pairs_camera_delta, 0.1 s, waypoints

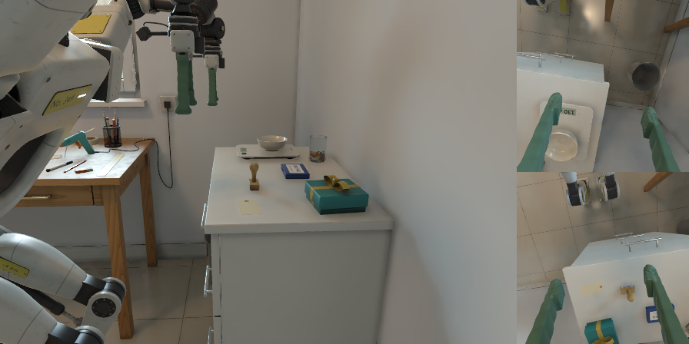R -168 -158 873, -2 95 31, -8 -31 95, 124. L -168 -267 1383, -1 95 30, -8 -30 95, 124. Camera 1190, 1 -95 -30

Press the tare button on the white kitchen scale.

R: position x=+0 y=+1 z=+0 rotation rx=-0.2 ry=+0.2 rz=-0.4 | L: position x=+5 y=+5 z=-4 rotation rx=+0.0 ry=+2.9 rz=+0.9 grip=-40
